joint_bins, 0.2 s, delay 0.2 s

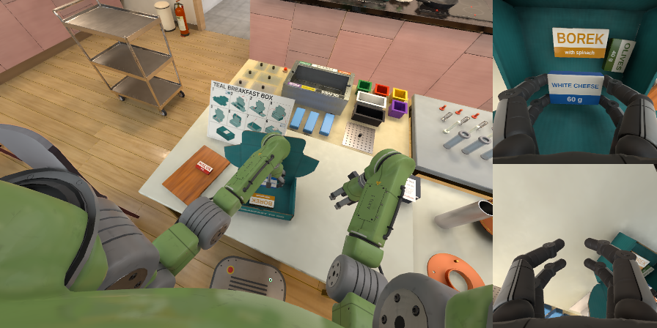R joints 17 -29 75 62 129 142 -11, 432 -281 940, 0 9 -100, -51 85 8, 30, tips 18 -23 147, 18 23 146, -18 23 146, -18 -23 146. L joints -26 -11 70 35 35 -113 -26, 488 3 884, 5 0 -100, -2 100 0, 75, tips 18 46 146, 18 -45 147, -18 -45 147, -18 46 146. Torso joints 781. Base. Camera 101 13 1613, 52 11 -85, 21 -98 0

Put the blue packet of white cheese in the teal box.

128 128 128 128 128 128 128 60 128 128 128 128 128 128 128 128 128 128 128 128 128 135 110 125 119 147 120 122 128 128 128 128 128 128 128 128 128 128 128 128 128 128 128 128
